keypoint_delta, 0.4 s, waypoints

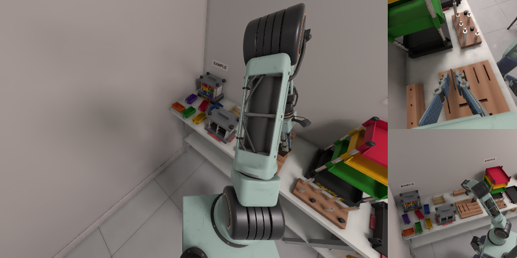R 470 564 345, 37 86 -34, -70 2 -72, 18. Base. Camera 647, 0 78 63, 100 0 0

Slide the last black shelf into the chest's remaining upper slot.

R499500500490500487514500513 B500500500
